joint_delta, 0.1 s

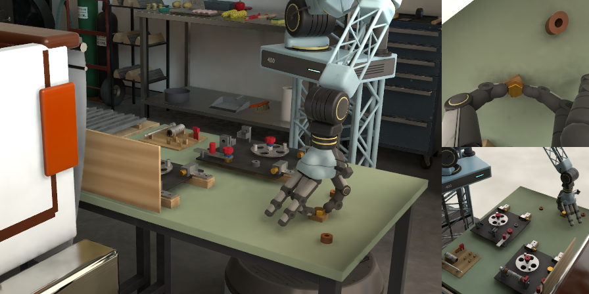R joints -74 64 -38 91 52 44 23, 539 543 17, 0 0 -100, 98 -19 0, 28, tips 0 -27 158, 30 125 157, 0 24 160, -30 125 156. Torso joints 572. Base. Camera 1646 1549 674, -59 -75 -32, -79 61 2

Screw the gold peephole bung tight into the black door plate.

R500500500499500500500491t500503500i500500499m500494500r500500500 B500500500
